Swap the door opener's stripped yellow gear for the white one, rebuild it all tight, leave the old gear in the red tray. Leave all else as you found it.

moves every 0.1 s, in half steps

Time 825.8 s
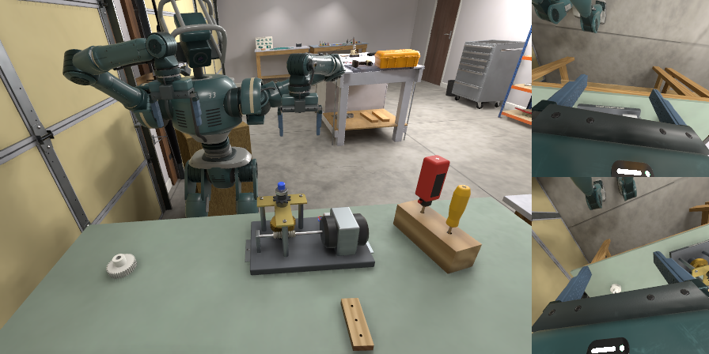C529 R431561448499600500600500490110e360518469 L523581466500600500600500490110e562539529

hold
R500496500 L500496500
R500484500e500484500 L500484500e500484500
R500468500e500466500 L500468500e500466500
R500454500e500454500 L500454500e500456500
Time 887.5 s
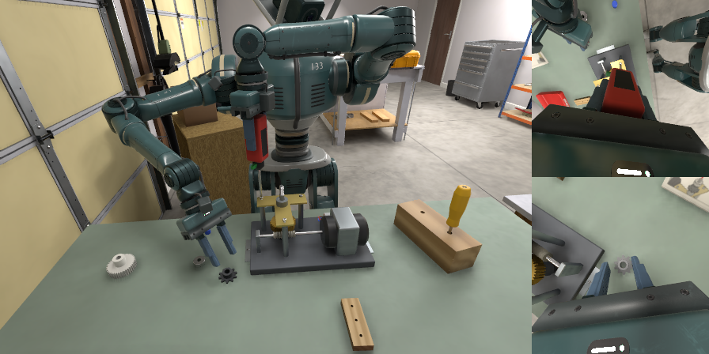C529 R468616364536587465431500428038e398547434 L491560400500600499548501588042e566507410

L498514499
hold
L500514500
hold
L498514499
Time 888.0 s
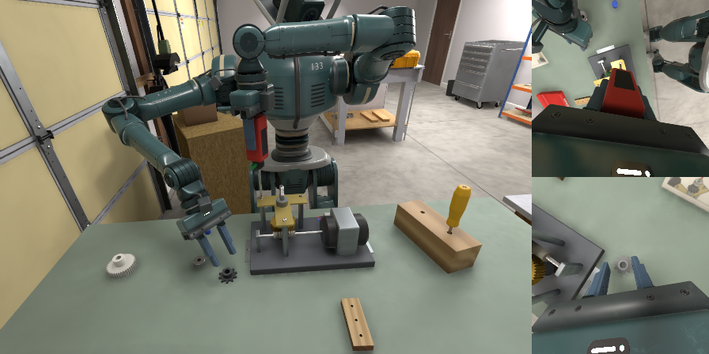C529 R468616364536587465431500428038e398547434 L491560400500600499548501588042e566507410

L498514499
hold
hold
hold
hold
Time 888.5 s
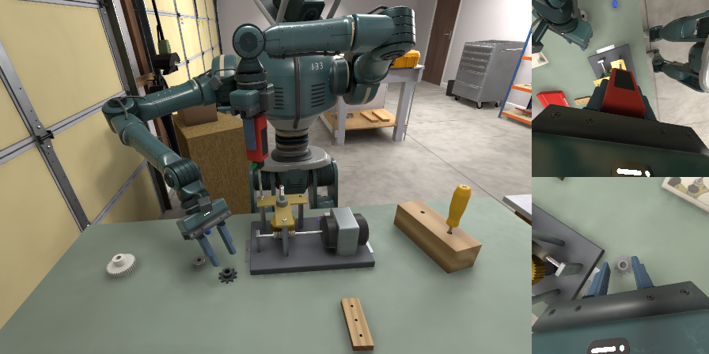C529 R468616364536587465431500428038e398547434 L491560400501600499548500588042e565507410

hold
hold
hold
L498512499
L498500499
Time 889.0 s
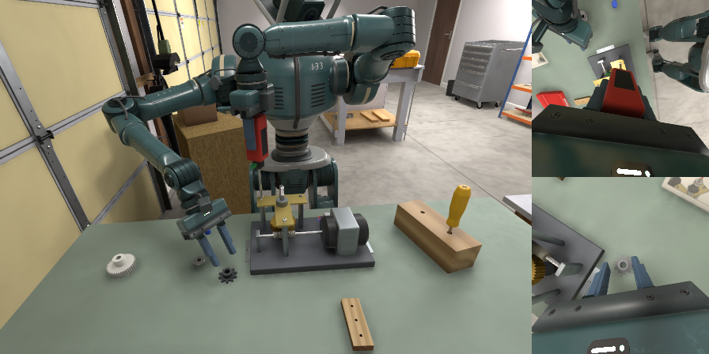C529 R468616364536587465431500428038e398547434 L491560400501600499548500588042e565507410

L502488501
L515476501
L533470501
L558480501
L579492500
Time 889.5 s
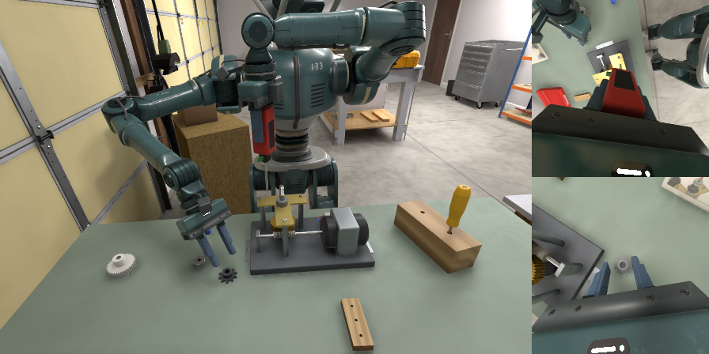C529 R468616364536587465431500428038e398547434 L498556400500600500548500587042e572505410

L588498500
L582502502
L564504502
L542502501
L522500500
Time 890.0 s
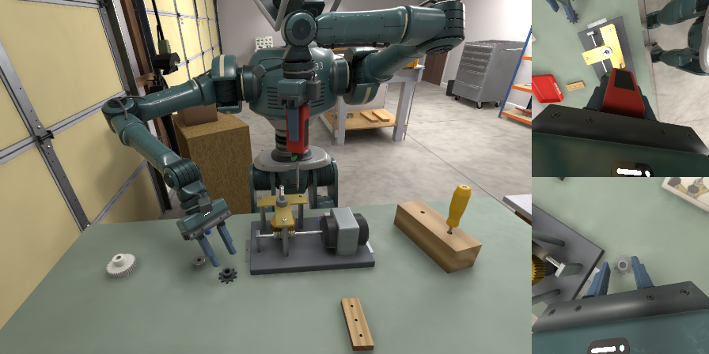C529 R468616364536587466431500428038e398547434 L515556400500600500548501588042e591506411

hold
hold
hold
hold
L502512501
L504524502e505506498
